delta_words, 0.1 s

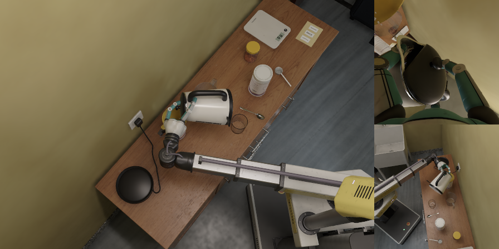R -54 1392 589, 19 11 98, -28 -95 16, 92, tips 0 -71 145, 2 5 145, -77 38 144. Camera 1721, -2 94 34, 100 2 0

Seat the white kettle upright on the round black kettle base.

R right 1 up 3 near 1 tipright 3 close 15t500545497i469478468m557474503
